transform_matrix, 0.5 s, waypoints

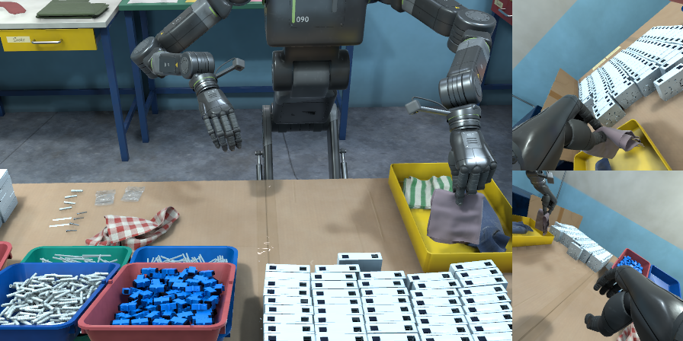R 463 -245 163, 29 25 -93, 91 23 34, 44, tips 15 17 124, 21 77 125, 4 76 125, -13 77 122, -27 79 109. L 728 218 168, 14 1 -99, -99 1 -14, 0, tips 14 -37 126, 17 -51 126, 6 -45 63, -10 -43 56, -22 -42 51. Base. Camera 1618 -215 808, -85 2 -53, 3 100 -1
right matrix: -0.298 0.911 0.285 0.463 0.941 0.230 0.249 -0.245 0.161 0.343 -0.926 0.163; gripper: 0.044; thumb: 0.015 0.017 0.124; index: 0.021 0.077 0.125; middle: 0.004 0.076 0.125; ring: -0.013 0.077 0.122; little: -0.027 0.079 0.109
left matrix: -0.005 -0.990 0.144 0.728 -1.000 0.007 0.011 0.218 -0.012 -0.144 -0.990 0.168; gripper: 0.000; thumb: 0.014 -0.037 0.126; index: 0.017 -0.051 0.126; middle: 0.006 -0.045 0.063; ring: -0.010 -0.043 0.056; little: -0.022 -0.042 0.051
base: 0.000 0.000 0.000

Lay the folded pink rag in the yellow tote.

right matrix: -0.298 0.911 0.285 0.463 0.941 0.230 0.250 -0.245 0.162 0.342 -0.926 0.163; thumb: 0.015 0.018 0.124; middle: 0.004 0.077 0.125
left matrix: -0.005 -0.989 0.145 0.734 -1.000 0.007 0.012 0.220 -0.013 -0.145 -0.989 0.155; thumb: 0.017 -0.059 0.119; index: 0.020 -0.035 0.119; middle: 0.006 -0.044 0.063; little: -0.021 -0.041 0.052
